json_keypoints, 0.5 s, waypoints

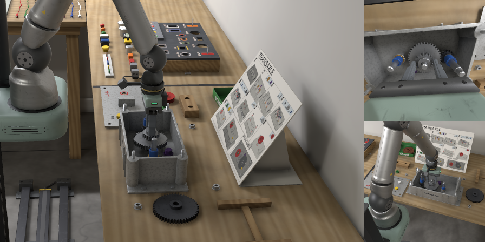R 390 -153 95, 0 0 -100, -1 100 0, 45. Camera 173 -1766 957, 17 87 -46, 99 -16 6
{"arm": {"points": [389.7, -152.5, 215.1, 390.3, -185.3, 95.1, 389.7, -120.1, 95.0]}}

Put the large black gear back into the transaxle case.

{"arm": {"points": [394.0, -190.2, 273.5, 394.9, -223.1, 153.6, 394.2, -157.9, 153.4]}}
